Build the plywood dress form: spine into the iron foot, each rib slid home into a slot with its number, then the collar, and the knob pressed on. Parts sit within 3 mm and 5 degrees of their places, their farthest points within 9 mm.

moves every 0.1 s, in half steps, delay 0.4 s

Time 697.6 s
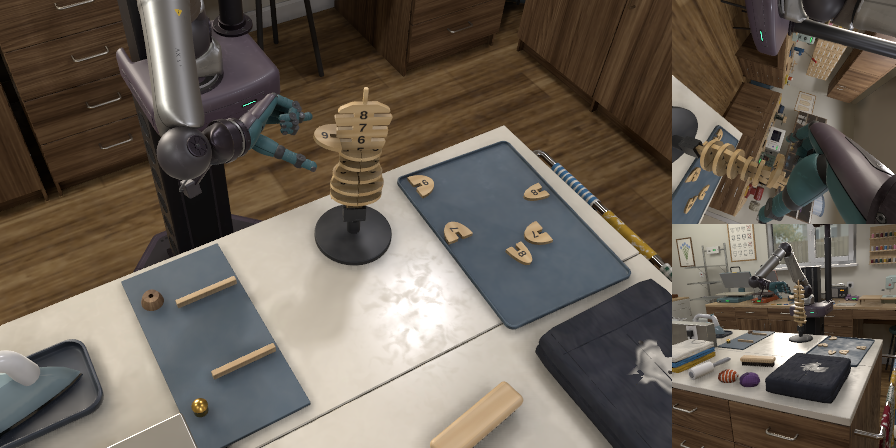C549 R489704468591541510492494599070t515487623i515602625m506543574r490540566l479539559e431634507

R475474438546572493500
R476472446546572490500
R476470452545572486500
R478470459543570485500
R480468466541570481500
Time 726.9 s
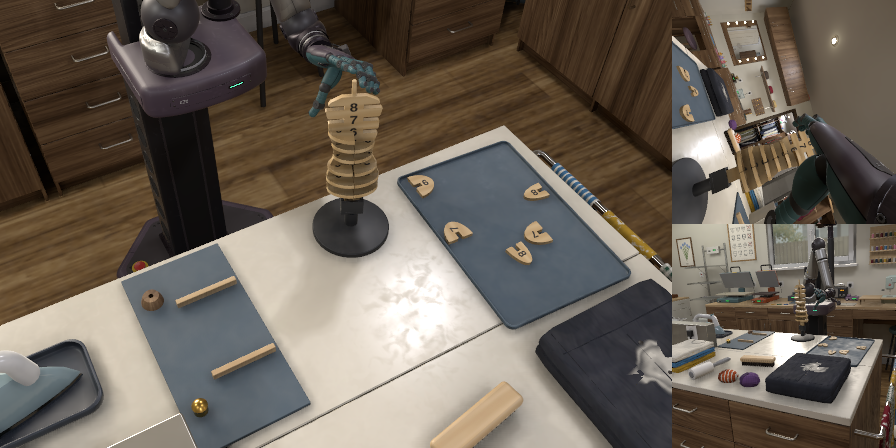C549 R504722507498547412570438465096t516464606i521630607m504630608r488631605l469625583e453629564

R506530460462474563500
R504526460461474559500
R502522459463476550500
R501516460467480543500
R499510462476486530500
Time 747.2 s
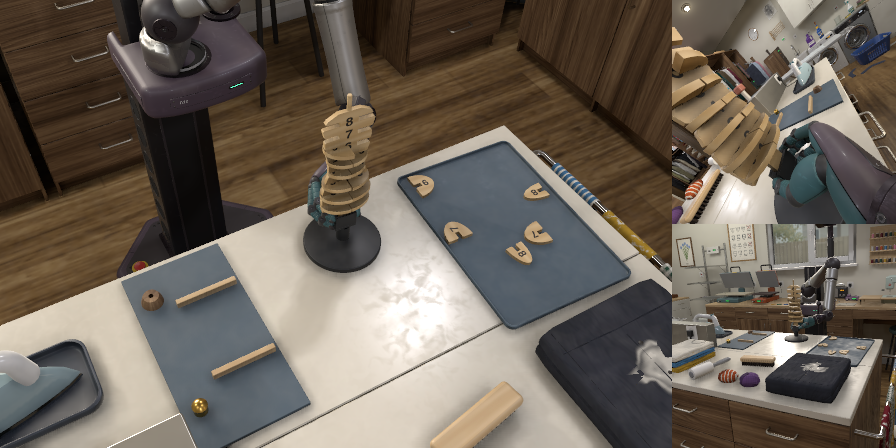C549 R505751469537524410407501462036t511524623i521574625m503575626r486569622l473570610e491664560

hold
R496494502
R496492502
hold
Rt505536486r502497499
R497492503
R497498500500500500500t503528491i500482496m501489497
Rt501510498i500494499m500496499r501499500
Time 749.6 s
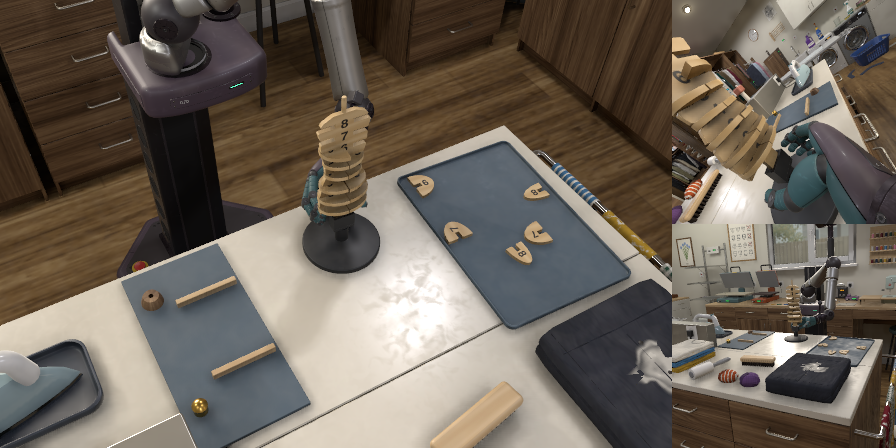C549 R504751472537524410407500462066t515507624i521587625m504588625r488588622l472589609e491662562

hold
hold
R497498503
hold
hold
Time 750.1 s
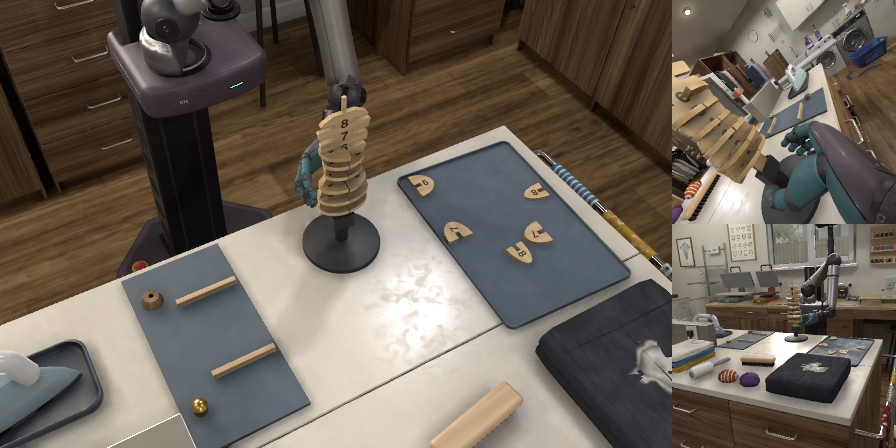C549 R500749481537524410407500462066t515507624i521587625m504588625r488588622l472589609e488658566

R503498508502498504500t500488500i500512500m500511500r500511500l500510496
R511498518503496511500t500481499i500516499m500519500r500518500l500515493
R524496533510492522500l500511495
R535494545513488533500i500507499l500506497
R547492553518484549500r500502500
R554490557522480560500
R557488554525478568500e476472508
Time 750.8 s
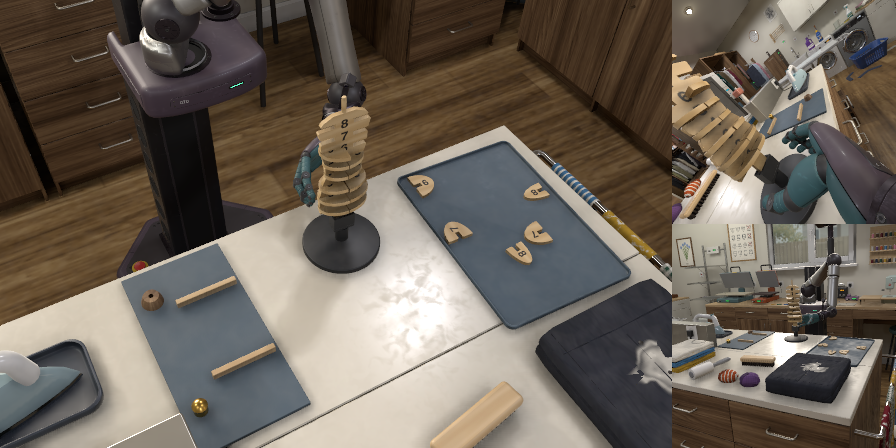C549 R501748483537526411408499461088t515495624i521598626m504599626r487599622l472599605e488658567

R556488548528476571500e478474504
R553490540528476574500
R551492533528474574500
R548492524527474575500
R548494519527474575500
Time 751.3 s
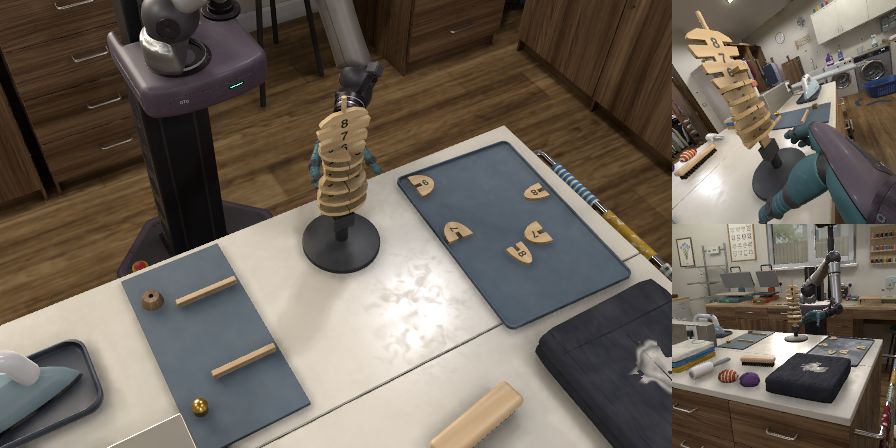C549 R510748492534547419416477451096t515488623i521605624m504606625r487607622l472604603e484653568

R546496514527474575500
R547500510527474575500
R546502509527474575500
R546506506527474575500
R547510505528474576500
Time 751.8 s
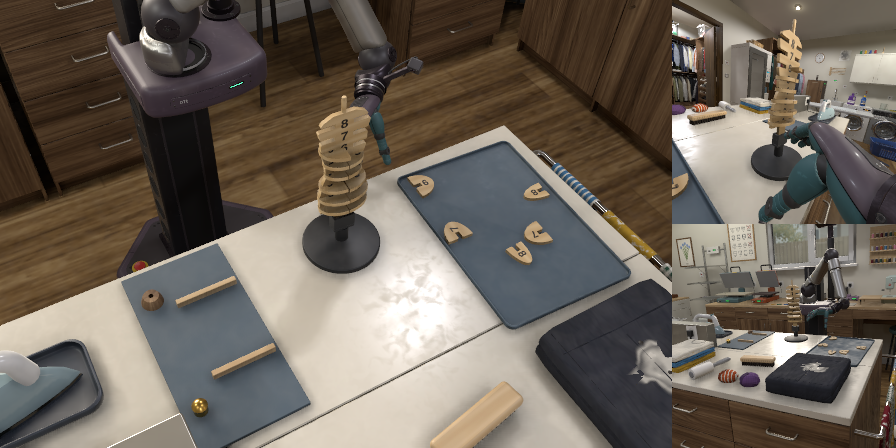C549 R518748499519572433440454434096t515488623i521605624m504606625r487607622l472604603e481649567

R547512505530472575500
R550516504530472575500
R551518506529472572500
R553522507528472574500e537554480
R556526510529470572500e541562481
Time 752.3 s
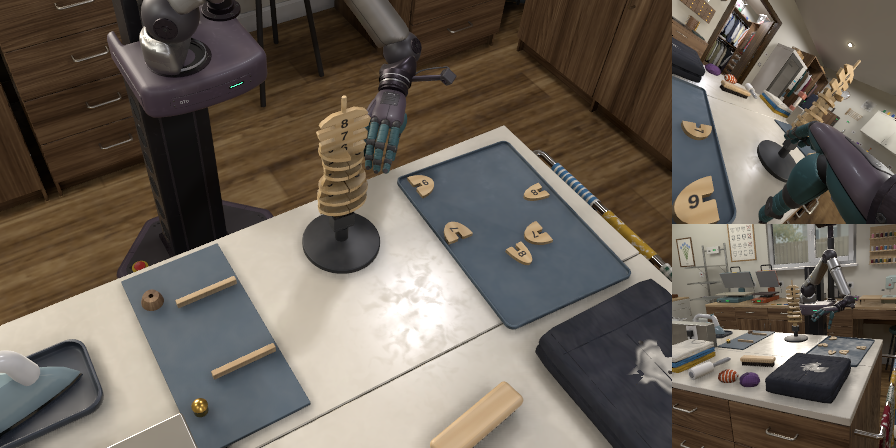C549 R527749501486585449482447417096t515488623i521605624m504606625r487607622l472604603e482651561

R557530511529470572500e544570483
R557534514529470569500
R553536513527472562500
R546536514524476554500
R535532512519482539500
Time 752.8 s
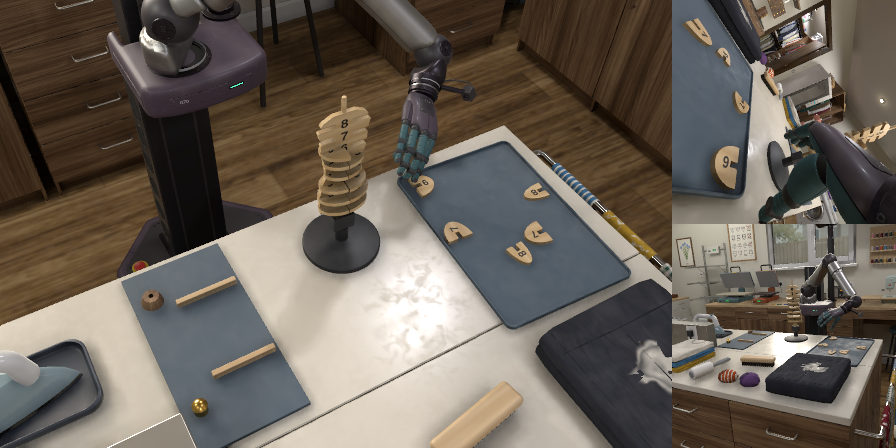C549 R536752502456580459516463409096t515488623i521605624m504606625r487607622l472604603e488659556

R522526509513488528500
R512516505
hold
hold
hold
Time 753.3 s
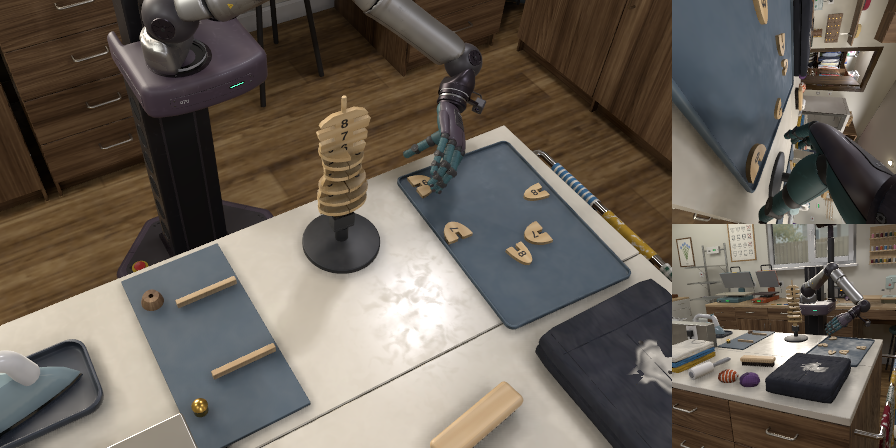C549 R546759505431562463544495410096t515488623i521605624m504606625r487607622l472604603e496673553

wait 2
Ri499500500m500493500r500499500
Ri497500500m500467494r500479501l500493503
Ri495500499m501445473r501447486l503464505
Ri495500499m502451457r502439456l507440485
Rm502474462r502461447l506449459
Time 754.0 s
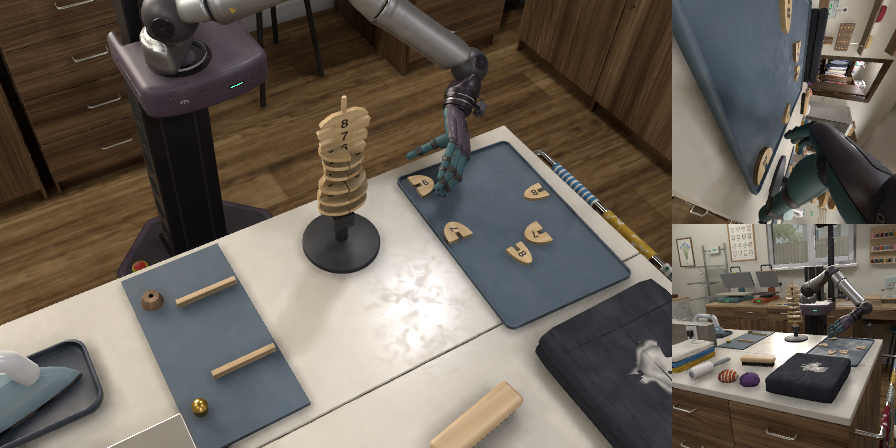C549 R548761506428559462547500412096t515488623i521605624m504606625r487607622l472604603e497677553

Ri499503499r502489462l504476456
Rm501497492r501500486l501496476
Rm500500495
Rt500505501i500494501m500500496r500500499l500501495
Rt500512501i500488501
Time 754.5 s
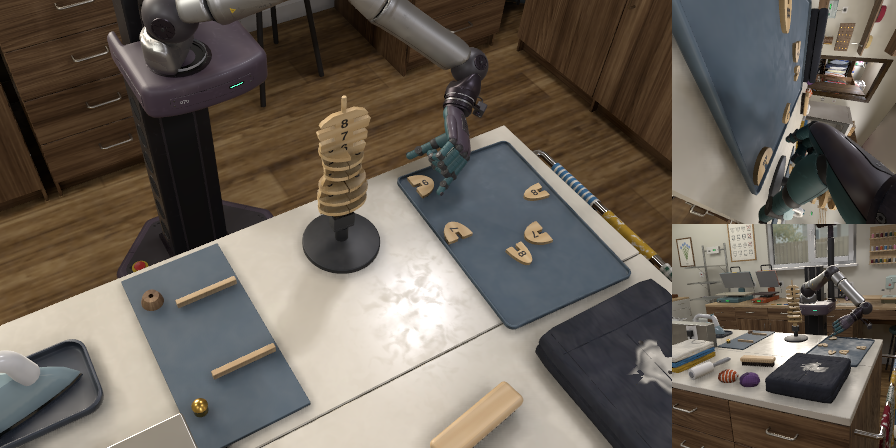C549 R548761506428559462547500412070t515488623i515602625m506544581r490540574l479539577e497677553

Rt500515501i500486501
Rt500513500i500488500
Rt500512500i500488500
Rt500513500i500488500
Rt500513500i500488500
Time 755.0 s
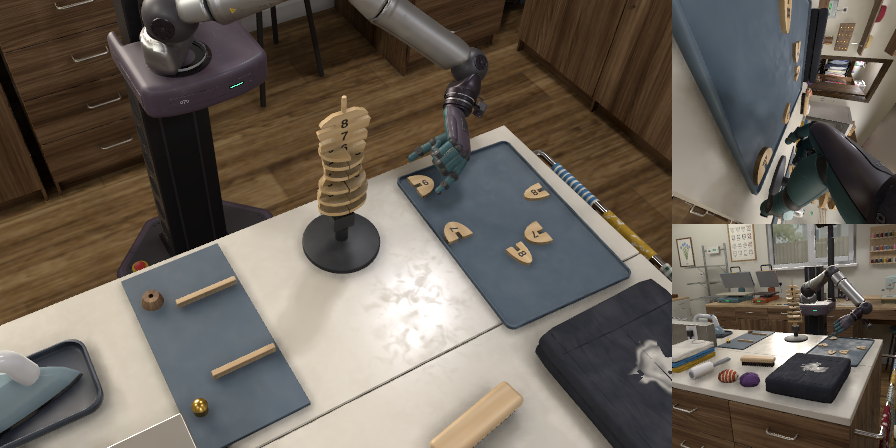C549 R548761506428559462547500412057t515497624i515595625m506543574r490540566l479539560e497677553

Rt500511500i500488500
Rt500509500i500488500
Rt500508500i500489500
Rt500509500i500495500
Rt500502499i500496499
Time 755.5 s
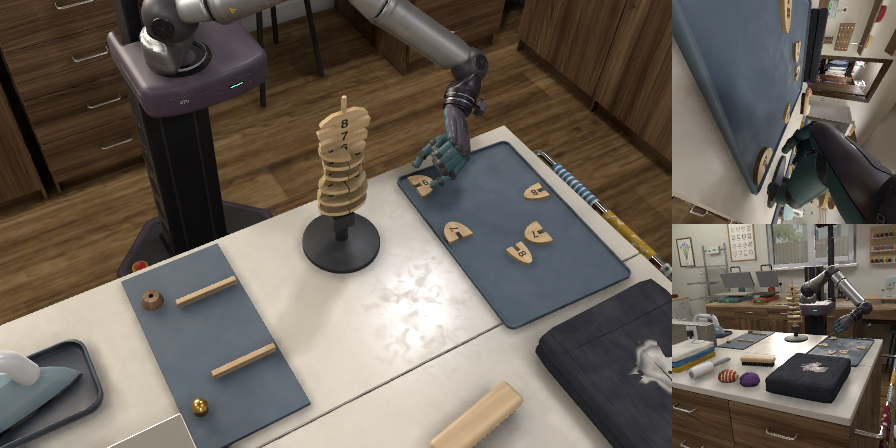C549 R548761506428559462547500412030t515515624i515577625m506543574r490540566l479539560e497677553

Rt501515496i502483495m500500498r500500498l500500498
Rt500503499i500496499m500501500r500500499l501500500
Rt501516496i502486495m500500498r500500498l500500499
Rt499497502i498508502m500500501r500500501l500500501
Rt500504499i500497499m500500499r499500500l500500499
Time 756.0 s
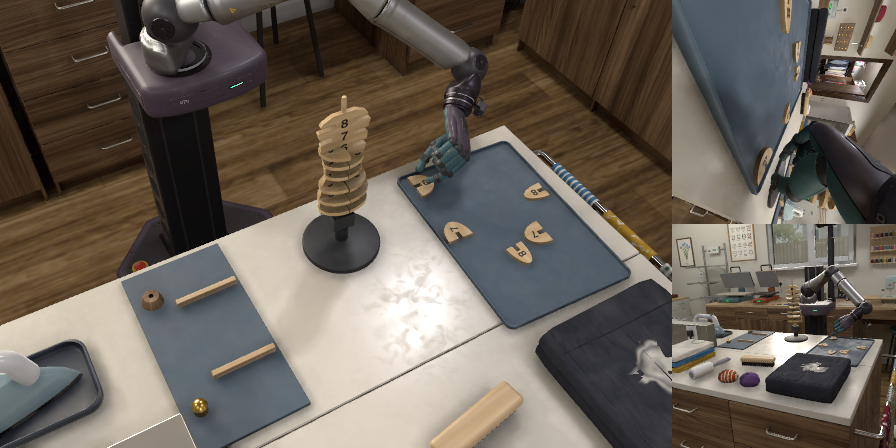C549 R548761506428559462547500412011t515528624i516564625m506543574r490540566l479539560e497677553

Rt499493502i498510503m500500501r500500501l500500501
Rm500500501r500500501
Ri499507502
Rt500498501
hold
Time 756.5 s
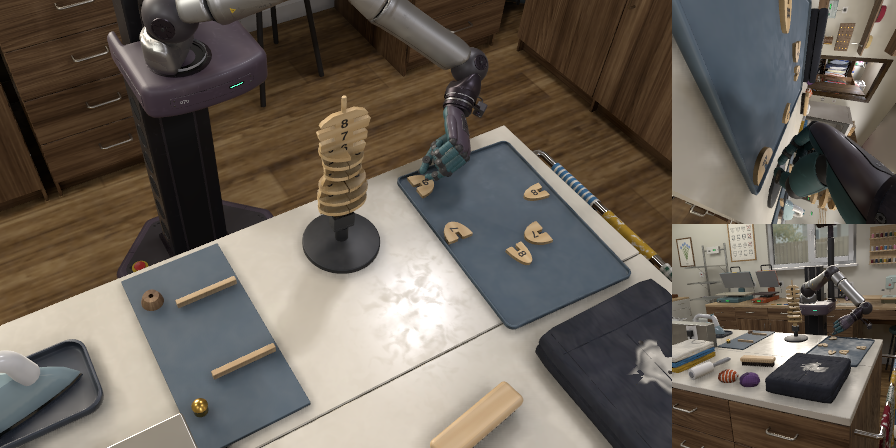C549 R548761506428559462547500412000t515537622i517555623m506544573r490540565l479539559e497677553

hold
R497506500
R497514500
R499522501
R497526500
R500522494
R502516486
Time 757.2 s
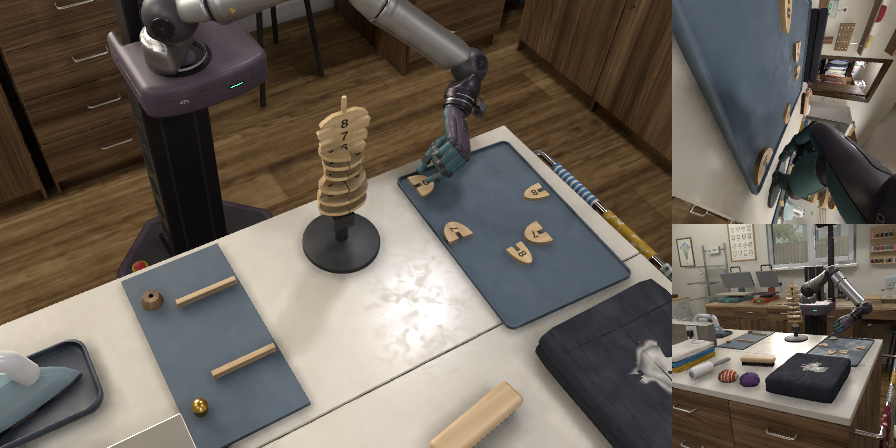C549 R548761506428559462547500412006t515531624i516562625m506544574r490540566l478539560e498677553

R506508476
R508502470
R510502468
R508500470
R507490474
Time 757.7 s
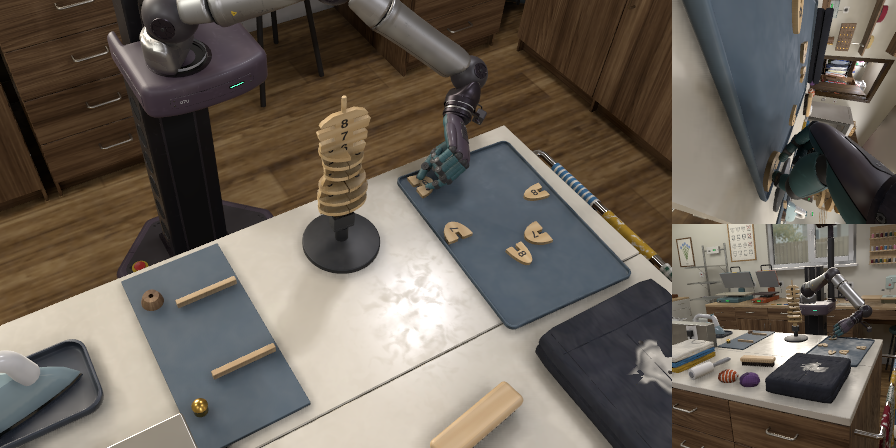C549 R548766505428559462547500412006t515531624i515562625m506544574r490540566l478539560e499680552

R503480481t501500500
R502472489i500502501
R500468494i499501500
R499476499
hold
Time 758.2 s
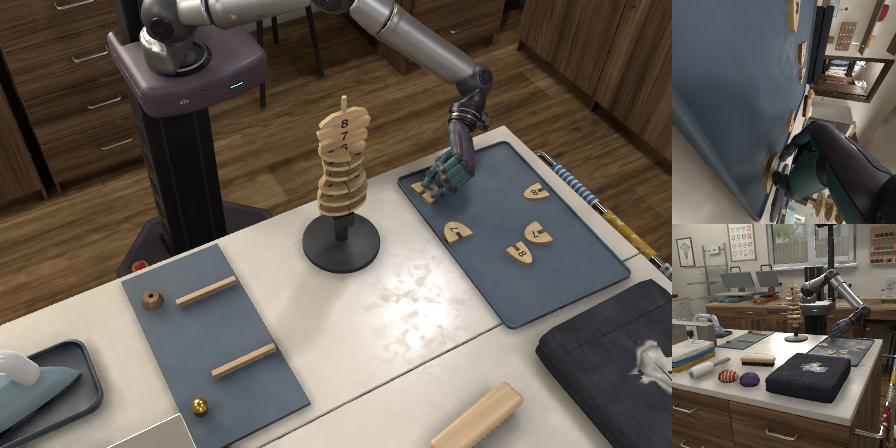C549 R550765499428558462547500411006t515531624i516562625m506544574r490540566l478539560e499683550

hold
hold
hold
R492494500t500488500i500512500
R486492501500498500500t500476500i500524500
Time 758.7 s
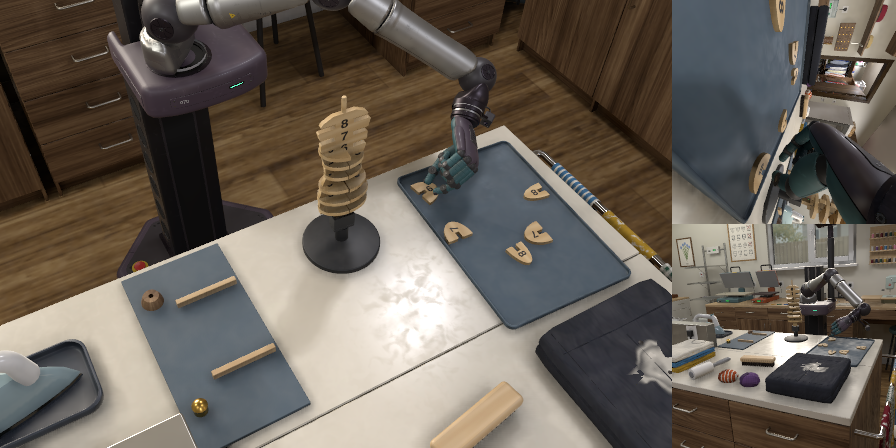C549 R551761498428559462547500412007t515531624i515562625m506544574r490540566l478539560e498681549

R480492504t500476500i500524500
R478496507e493480510
R481504507
R488512505
hold
hold
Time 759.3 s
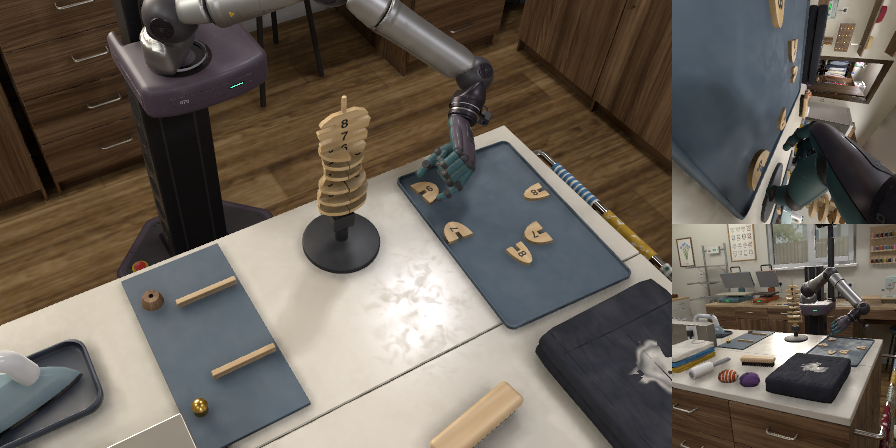C549 R549760498428558462547500412042t515508625i515586626m506544574r490540566l478539560e498679549

R497502500
hold
hold
hold
R496504502500496500500
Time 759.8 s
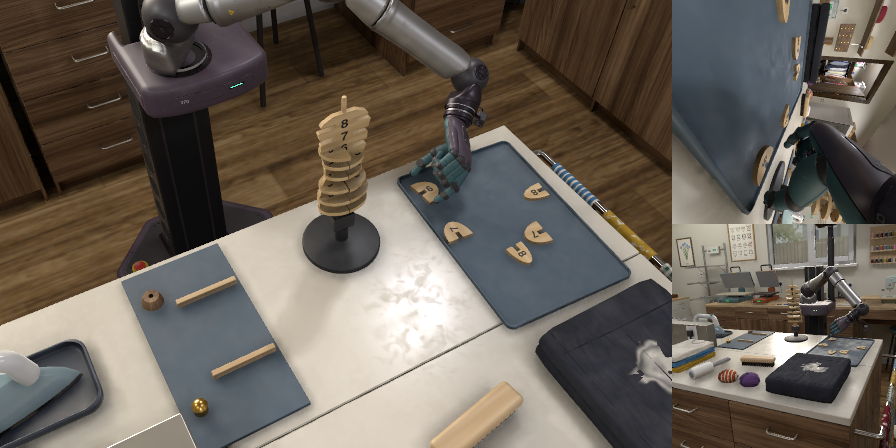C549 R548762499429559462547500412047t515505624i515589625m506544574r490540566l478539560e497678550

R496510504500492500500
R495522506499484499500
R495530509499478499500
R493532507499478499500
R495526506500482500500
R496516504
hold
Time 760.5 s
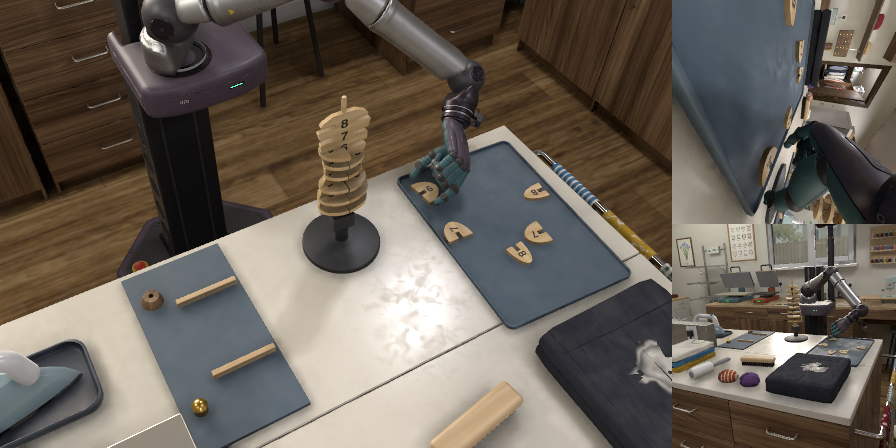C549 R548764499430558458552500414047t515505625i515589625m506544574r490540566l478539560e497677550

R497504503501496499500
Rt502504500i501495500
hold
Ri501495500
Rt502505500i501494500
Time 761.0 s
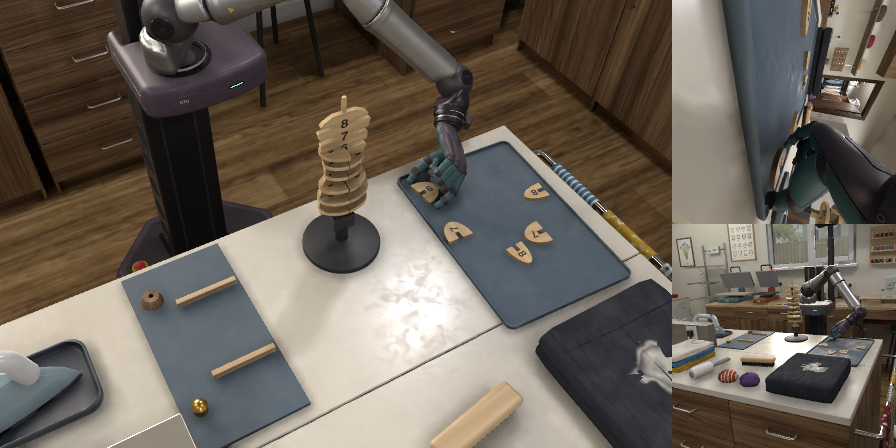C549 R547768499435558452559500419047t513504624i514589625m506544574r490540566l478539560e497676551

hold
Rt502505500i501494500
Rt502505500i501494500
Ri501494500
Rt502505500
Rt503502500i502497500
Rt503506500i502493500m500500498r500500498l501500498
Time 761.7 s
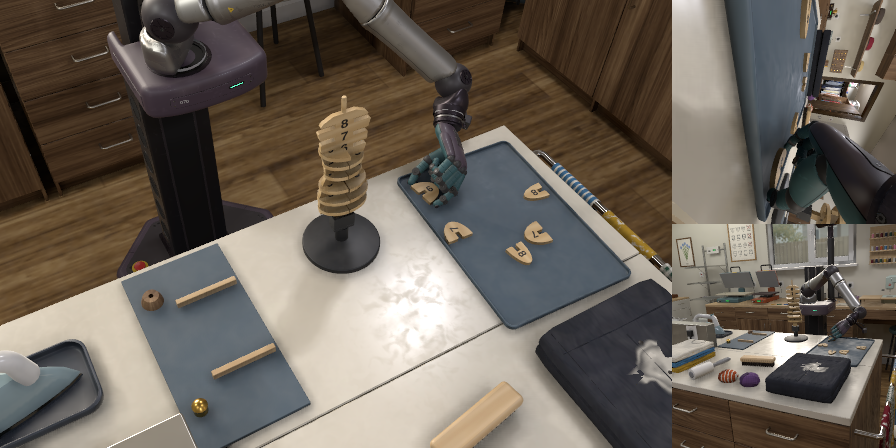C549 R548768499436559451560500420040t513509624i514584625m506544574r490540566l478539560e497676552

Rt503510500i502488500m500500497r500500497
Rt503511500i502487500m500500497r500500497l501500497
Rt502512499i502487499m500500497r500500497
Rm500500497r500500497l501500497
Rm500500497r500500497
Ri502487499m500500497r500500497l500500498
Rm500500497r500500497l500500498
hold
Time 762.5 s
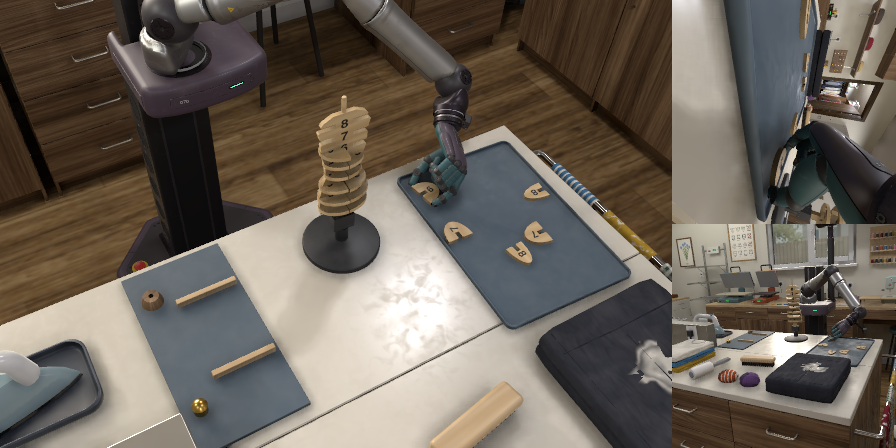C549 R548768499436559451560499420035t513512624i514581625m506544570r490540562l479539556e497676552

Rm500500497r500501498l500501498
R494494500
R494484500
R493464499501502501500m500501498r499501499l500501499
R491444495
R485420487499506501500
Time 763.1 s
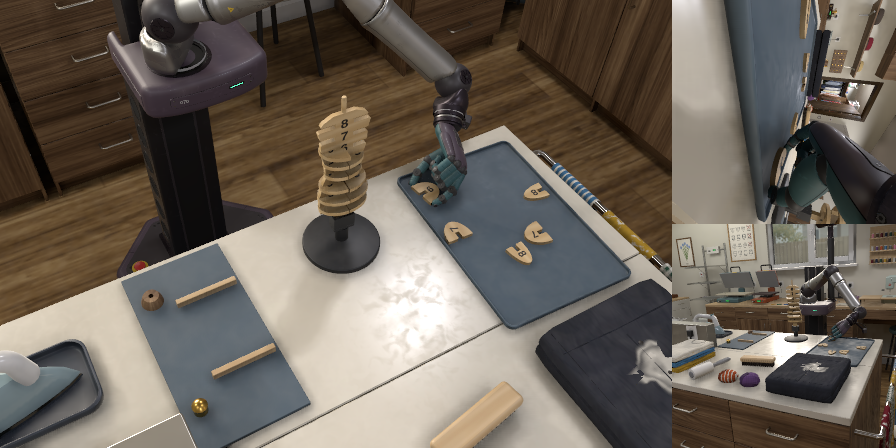C549 R548768499436559451560499420035t513512624i514581625m506544566r491540558l479539553e497676552

R479402476499508501500t501512499r500502499l500501499
R470380465499510501500e460432491
R464364457499510501500e450424490
R458352451499510501500e444420490
R453348450499512501500e441424488
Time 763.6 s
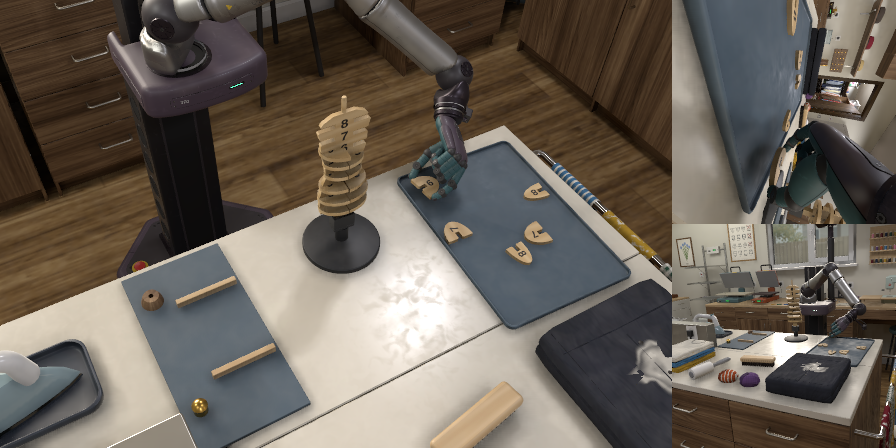C549 R547763499435559452560500420036t514512624i515580625m506545562r490541557l478541551e494671551

R449350446500512503500e440428486
R446352443500512503500e440436486
R437360441500518503500
R430370440501522501500
R428396443501522501500
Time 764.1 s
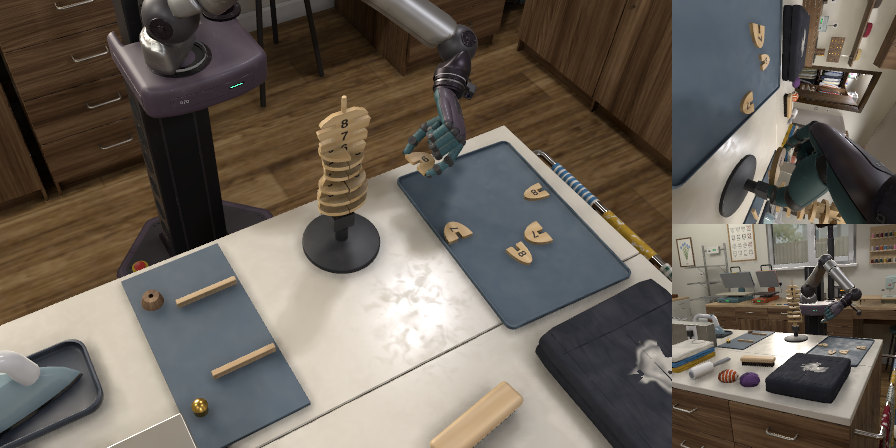C549 R540737491431558456554500416036t514512624i515580626m506545562r490543556l478542550e485657549

R428422449501520501500
R438452461
R452474473
R470488486
hold
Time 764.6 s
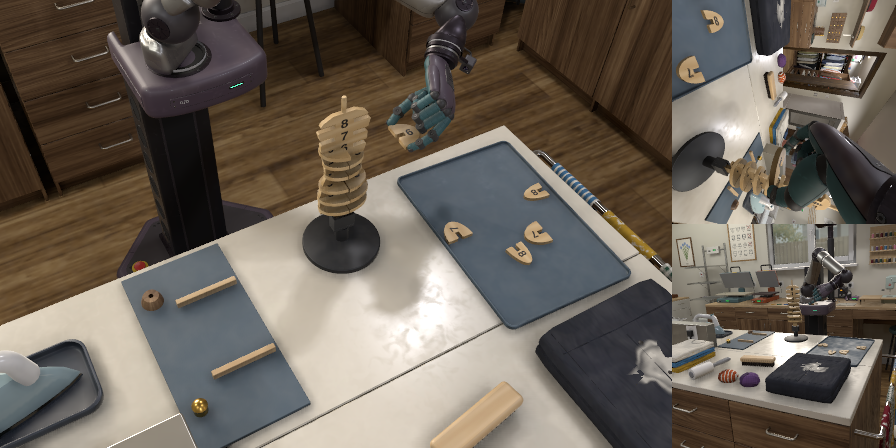C549 R529711480426557464544501410036t514512624i515580625m506545562r490543556l478542550e474646546

hold
hold
hold
R490498496499502499500
R483498492
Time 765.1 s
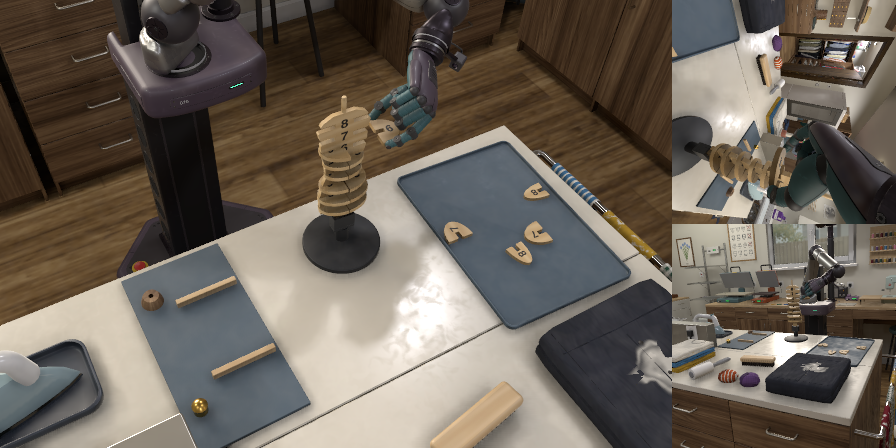C549 R521705475424557469539502408036t514512624i515580626m506545562r490543556l478542550e469642544

R475498489499504499500
R471498487
R472498489
R475500489
R477498490501502499500
R480498493
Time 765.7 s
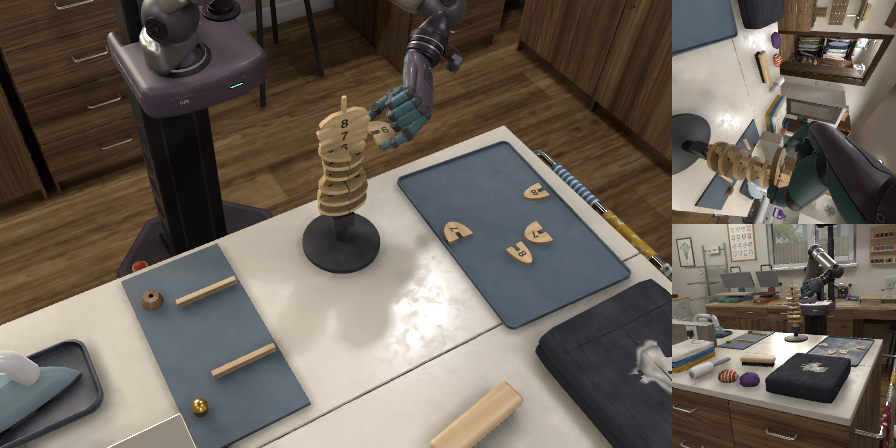C549 R518705474424557469538501408036t514512624i515580626m506545562r490543556l478542550e468641544

hold
R489498498501500499500
Rt499512499
R493500499
hold
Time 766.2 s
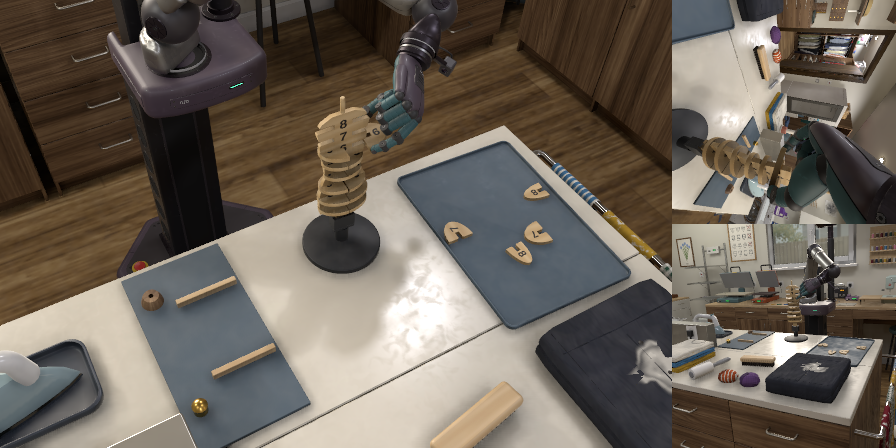C549 R514705472424557470537501407036t514512624i515580625m506545562r490543556l478542550e465640543

hold
R497504500491500519500
R499506501485500535500
R500508503484500536500e550536510
Rt500509499i501490499
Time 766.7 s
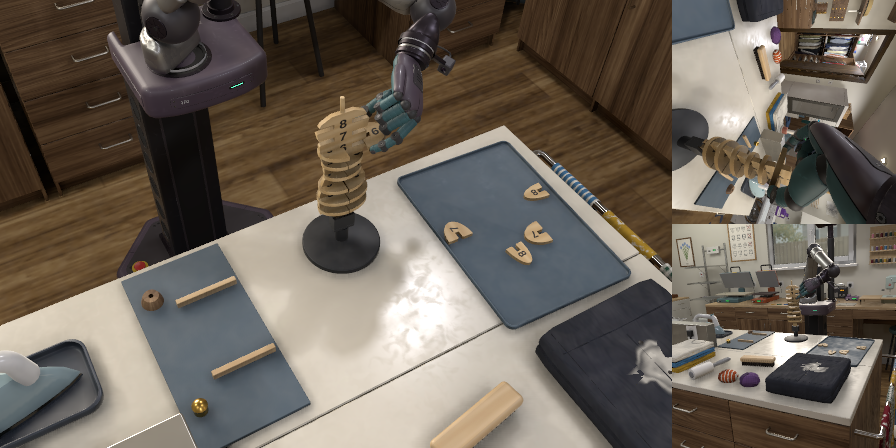C549 R514705472424558470537501407036t514512624i515580626m506545562r490543556l478542550e465639543

Rt501503500i501497500
Rt501499500i500501500
Rt501497500i500503500
Rt501495500i500505500
Rt501493500i500508500m500499505r500498504l500498504
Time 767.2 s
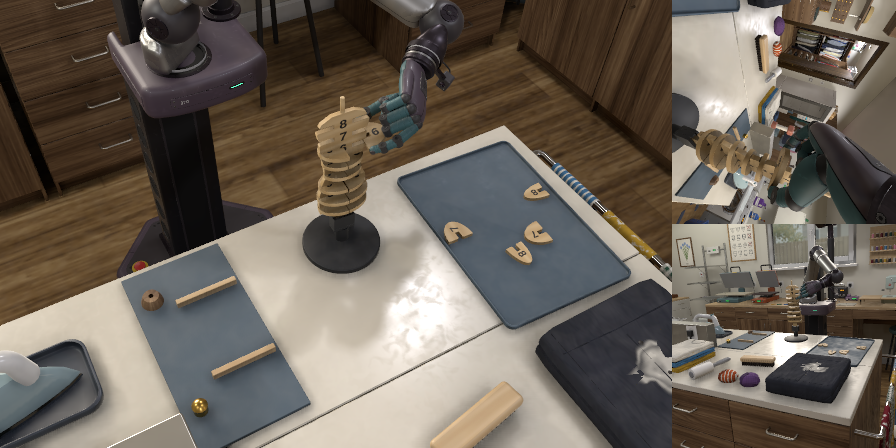C549 R514705472416543467537501407036t513511624i515580626m506545562r490543556l478542550e471643544

Rt501495500i500506500m500499506r500499504l500499503
Rt501498500m500500506r500498507l501498505
Rm500500506l501499503
Rm500500506r500500503
R499498501t500494500i500506500r500500502l500500502
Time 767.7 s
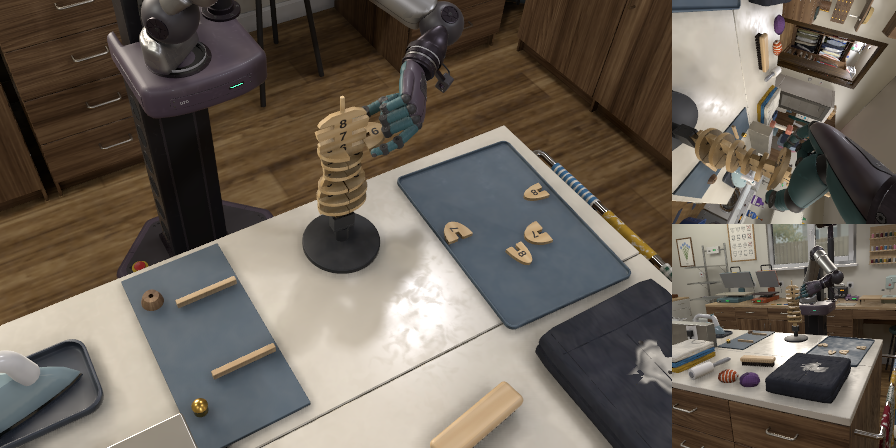C549 R514705472415542467537501407047t514505624i515588626m506544565r490542558l478541553e471644545

R506498505t500484499i500516498r500500502
R518496510r500500502l500500502
R536494519
R551492527500498500500r500500501l501500501
R551492530497490500500l501500501
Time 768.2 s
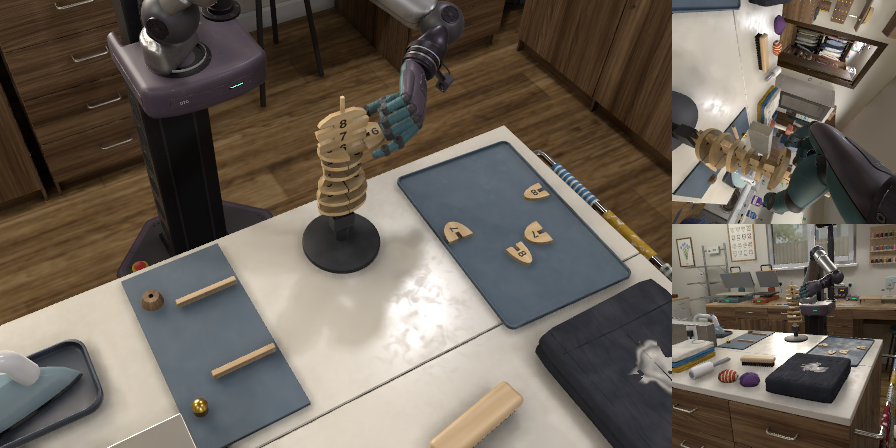C549 R514705472415542467537501407054t515500624i515594626m506544574r490541564l478539557e471644545

R541494529493480499500
R524494527487464496500
R513496525484450494500
R500496524481438494500
R491498525478430494500
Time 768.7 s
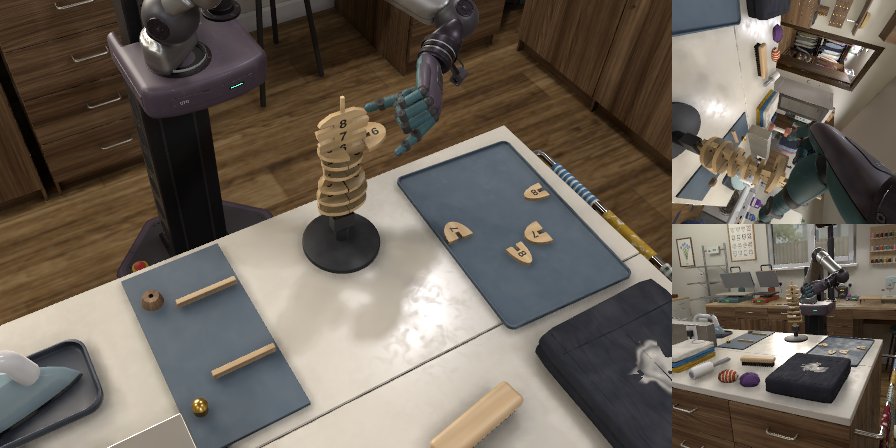C549 R522704475416541465539500408072t515488623i515606624m506544574r490541566l479539559e475647545

R484500526478426494500
R477502528478424494500
R472502528479422497500
R465504527477422501500
R455504527476424506500
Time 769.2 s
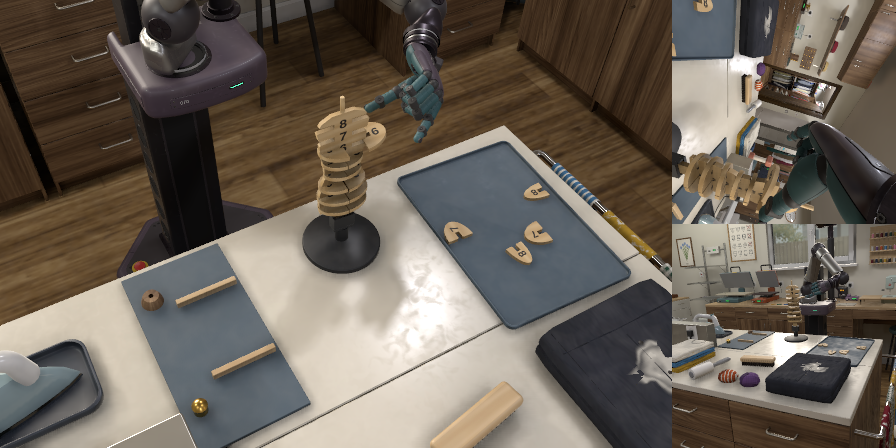C549 R525704478432538437565490424072t515488623i515606624m506544574r490541566l479539559e467639551

R446506524475424510500
R437506519474426514500
R430506512473428518500
R424506504471430523500
R419508494472434526500
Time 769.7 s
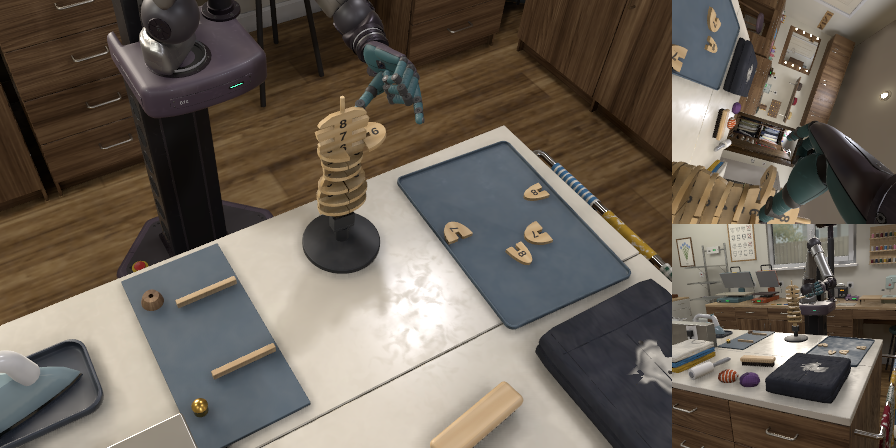C549 R521703482477525406594480472072t515488623i515606624m506544574r490541566l479539559e450629556

R423508484476440524500
R432508477480448522500
R452508473485460516500
R469504472489472512500
R485504478
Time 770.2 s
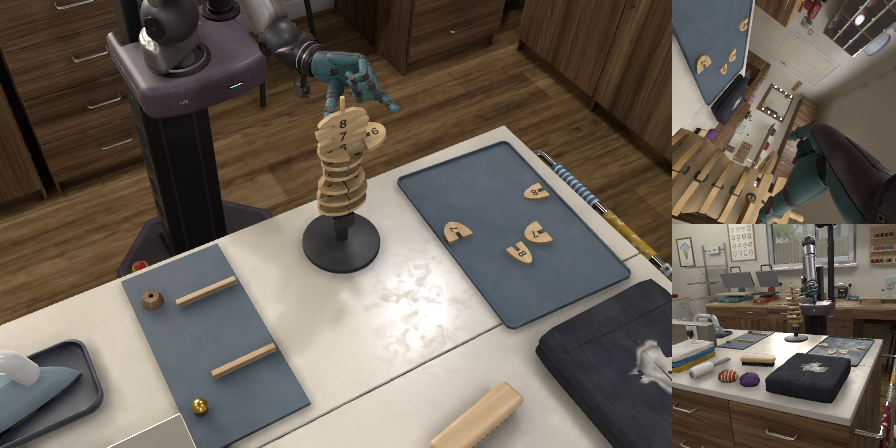C549 R510703482520506402598492520072t515488623i515606624m506544574r490541566l479539559e436624556

hold
hold
hold
hold
hold
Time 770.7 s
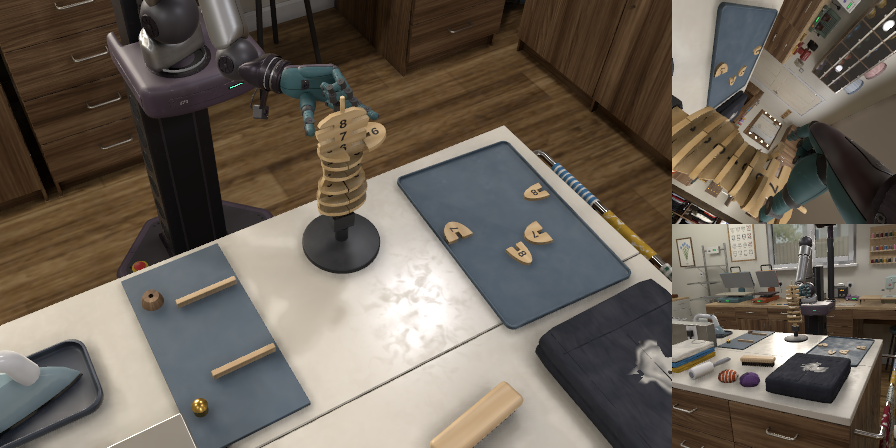C549 R503704478541501409591504541072t515488623i515606624m506544574r490541566l479539559e432624553

Rt500499500i500501500m500500501
Rt500494498i502507497m499503510r500500503l500500501
Rt500487493i504514492m498521531r498507526l500499514
Rt500481488i505520487m498561538r496539547l497516538
Rt501483486i504519485m499574523r498576537l493557540
Rt502489490m500563500r499574512l489583508
Rt499495495l490565486
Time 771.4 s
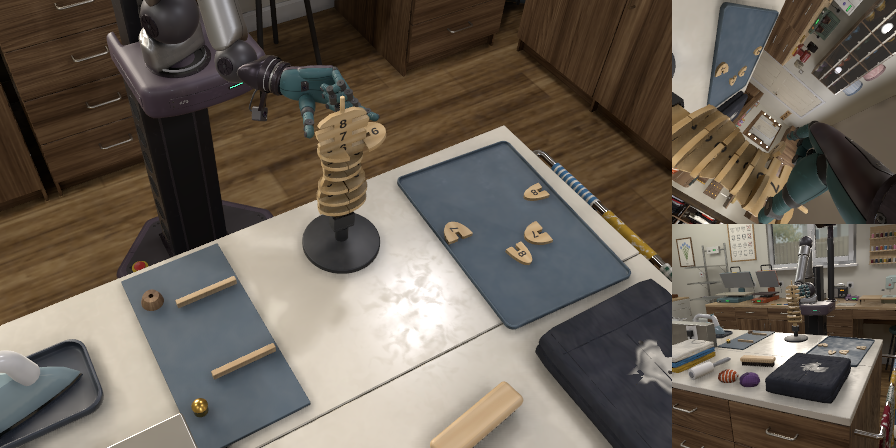C549 R503704477541501409591504541078t515484622i516608623m505545581r490540569l479539561e433624552

Rt499498498r500517493l498530480
Rr500511494l501508491
R499498499t500505504i500496504m500495504r500500502l504496504
R501498490501500499500r500498503
R505496483t500504504i500496504m500495504r500496504
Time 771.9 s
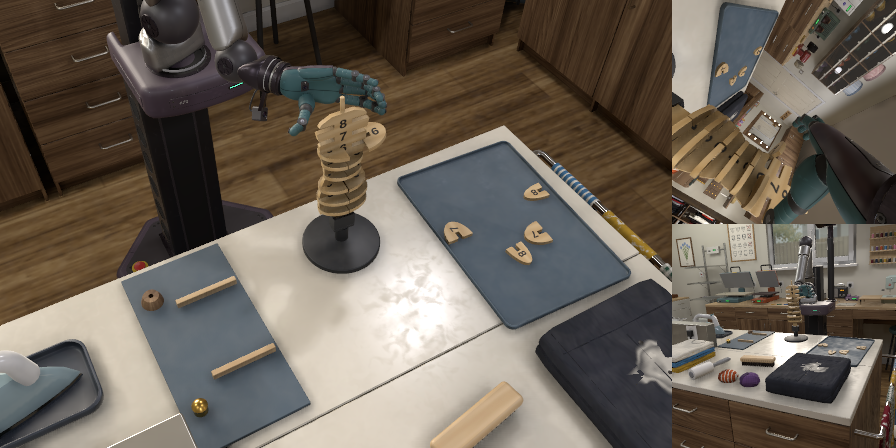C549 R503704477541501409591504541096t516464607i521629607m504628610r488620610l468617592e433624552

R508496470504500496500t500503503i500495504m500495504r500496503
R512494463503500494500t500503503i500495504l500501499
R515494457504500493500t500503502
R515496460504500493500i500499501
R512496465503500494500t500507503i500495502m500497501
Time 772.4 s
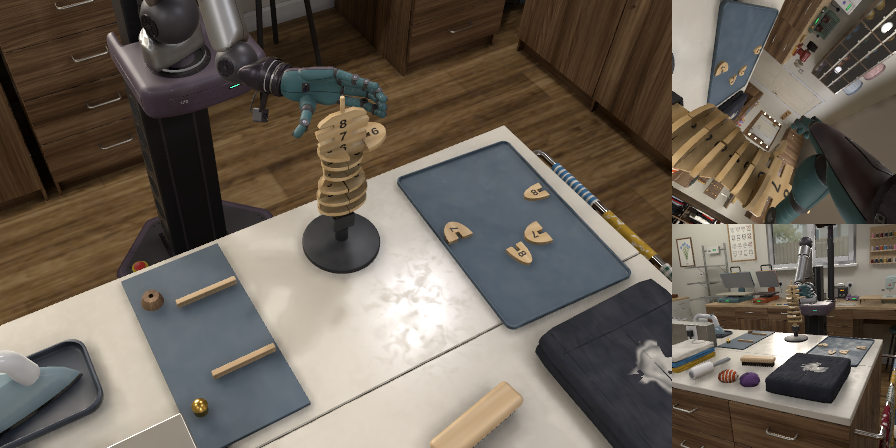C549 R504704476541501409591504541096t515469611i521625612m504624613r488624610l472616593e433624552

R510496477t500504502i500495503m500495503r500496503l500497502
R509496490499500501500t500504503
R507496501t500505503m500499500
Rt501516506i500493503m500498500r500496503l499500500
Rt501528508i500487504m500495501
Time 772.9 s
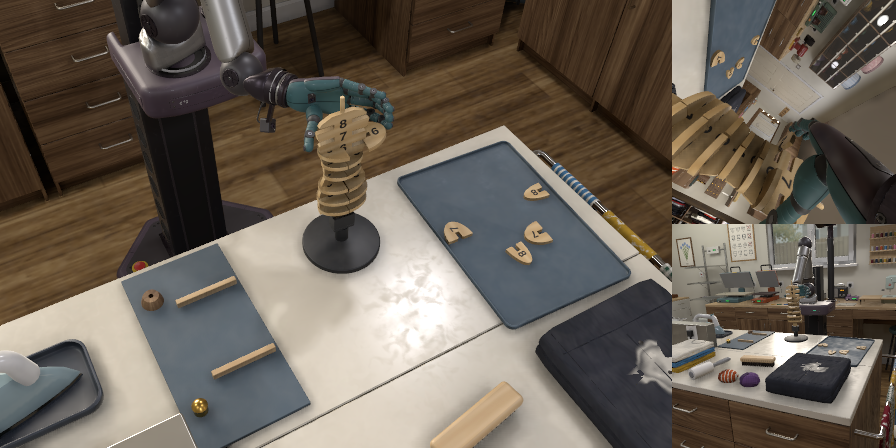C549 R507704468541502409591499541096t515475615i521618616m504620616r488621612l472616593e437626547

R497498503i500486504
Rt500520505i500484506m500495502r500497502l500499500
Rt501514503
Rt501520504i500480507m500497501
R497500500499500499500
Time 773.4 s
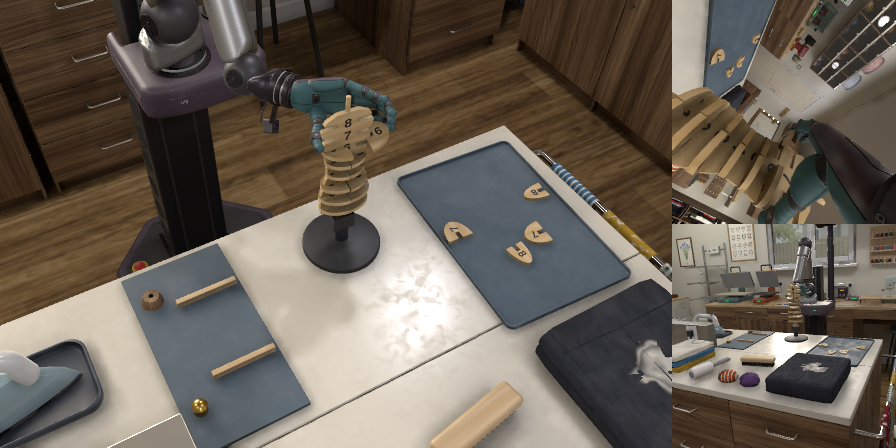C549 R508703468541502409591500541096t515485620i520617617m504614619r488615617l472610598e438626547

Rt501518504i501482507m500498502r500498501l499501499
R496500499t500513502i501484506m500500501
R494500500500498500500t501492497i501496503m500506500r500503498l500503498
R492500500t501492497l500505497
Rt501491496i501494503
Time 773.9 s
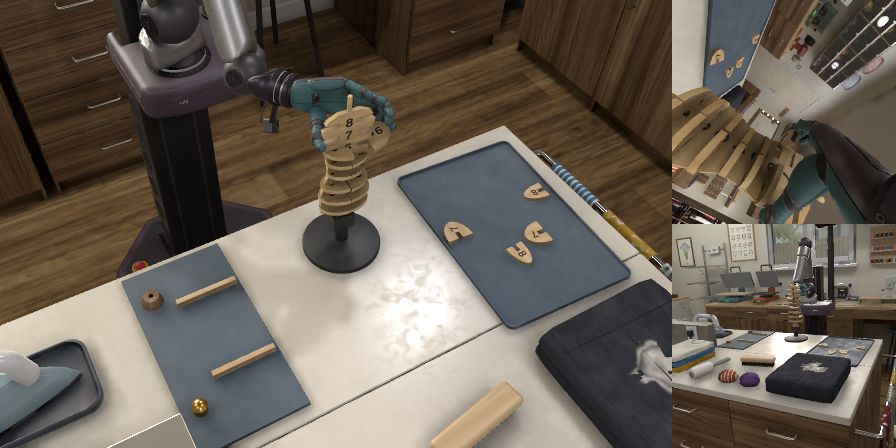C549 R508703468542502409591500542096t515486621i520617617m504609620r488612619l473606601e438626547

Rl499504497
Rt500500499i501496502
Rt500504502i500498501m500499500r500494504l499496503
Rt500512505i500493503m500496501
R497498500t500523507i499487504m500493502l500496503
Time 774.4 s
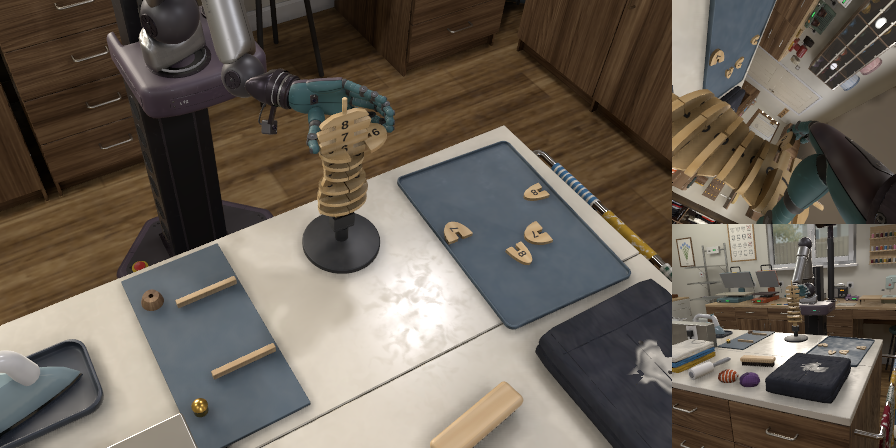C549 R508704468543502409591500543096t515477617i521614620m504614621r488615617l473609599e438626547

Rt501532507i499481505m500491502
Rt500529506i500482505m500494501
Rt500522504m500496501r500497501l500498501
Rt500496499i501497502m500507499r500504497l500504497
hold
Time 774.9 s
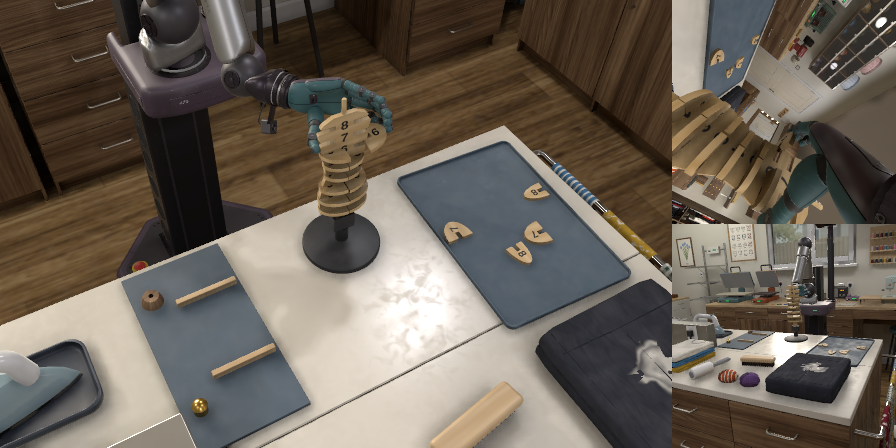C549 R507703468542502409591499542096t515481619i521613620m504610622r488609621l472606601e438626547

Rt501495499i501495503
Rt501498499i501494503
hold
Rt500501500i500495502
Rt500502500i500495501
